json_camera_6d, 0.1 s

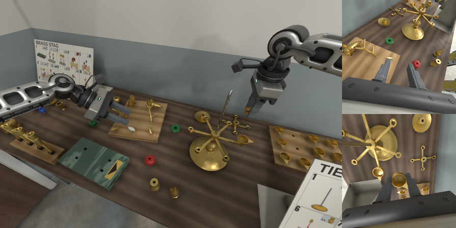R 263 -13 463, 1 71 71, 26 -68 68, 33. L -166 10 518, 75 44 49, 5 71 -70, 42. Base. Head 8 45. Camera 532, 0 -71 -71
{"right": {"position": [0.263, -0.013, 0.463], "rotation": [-0.965, -0.183, 0.190, 0.264, -0.685, 0.680], "gripper": 0.033}, "left": {"position": [-0.166, 0.010, 0.518], "rotation": [0.656, -0.554, -0.513, 0.049, 0.710, -0.703], "gripper": 0.042}, "base": [0.000, 0.000, 0.000], "head": [0.139, 0.787]}

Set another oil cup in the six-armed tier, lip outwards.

{"right": {"position": [0.243, -0.011, 0.499], "rotation": [-1.000, -0.013, 0.020, 0.023, -0.710, 0.704], "gripper": 0.024}, "left": {"position": [-0.166, 0.010, 0.519], "rotation": [0.655, -0.554, -0.513, 0.049, 0.709, -0.703], "gripper": 0.042}, "base": [0.000, 0.000, 0.000], "head": [0.140, 0.787]}
